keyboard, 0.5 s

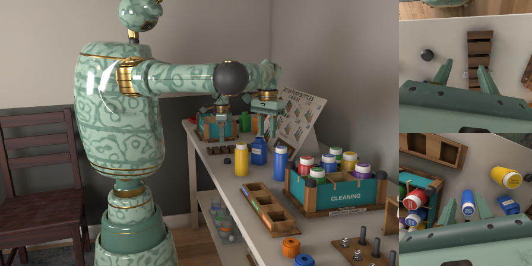R 221 333 1156, 0 100 0, -64 0 76, 40. L 85 443 1492, 0 100 1, 10 -1 100, 54. Base. Camera 1325, -1 27 96, 100 4 0

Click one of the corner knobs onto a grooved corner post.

L> d11 f20 s92 e4
